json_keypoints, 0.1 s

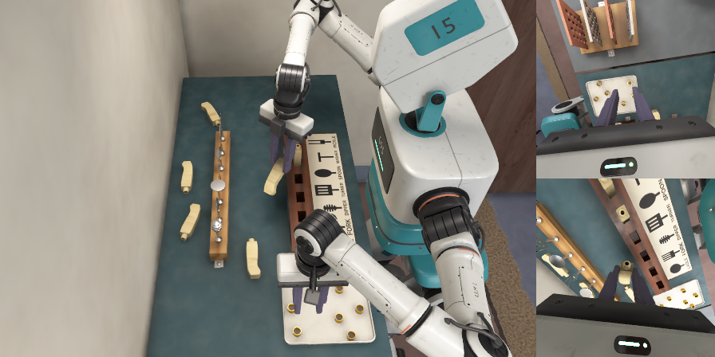R 376 -71 162, 7 9 -99, -78 63 0, 29. L 341 340 179, 0 0 -100, 100 0 0, 32. Base. Camera 438 804 1106, -2 -66 -75, -100 3 0
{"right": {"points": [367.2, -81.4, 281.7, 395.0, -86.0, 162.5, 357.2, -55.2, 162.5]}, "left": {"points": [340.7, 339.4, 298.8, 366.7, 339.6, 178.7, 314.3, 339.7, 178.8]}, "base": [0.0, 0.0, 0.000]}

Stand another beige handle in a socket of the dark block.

{"right": {"points": [360.3, -52.7, 297.9, 361.6, -74.9, 178.4, 339.0, -43.1, 178.6]}, "left": {"points": [340.9, 339.5, 299.2, 366.9, 339.5, 179.2, 314.6, 339.6, 179.2]}}
